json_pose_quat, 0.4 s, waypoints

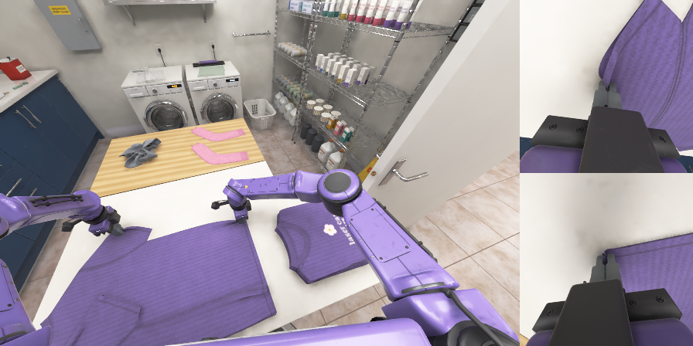R 503 41 834, 0 0 -100, -97 -22 0, 6. L 494 547 834, 1 0 -100, -97 -23 -1, 4. Base. Camera 128 -8 1526, 68 -6 -73, -9 -100 0
{"right": {"position": [0.503, 0.041, 0.834], "rotation": [0.000, -0.782, 0.623, -0.001], "gripper": 0.006}, "left": {"position": [0.494, 0.547, 0.834], "rotation": [0.004, -0.783, 0.622, -0.001], "gripper": 0.004}, "base": [0.000, 0.000, 0.000]}

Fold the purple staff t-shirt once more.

{"right": {"position": [0.505, 0.041, 0.831], "gripper": 0.000}, "left": {"position": [0.494, 0.547, 0.831], "rotation": [0.002, -0.783, 0.622, 0.000], "gripper": 0.006}}
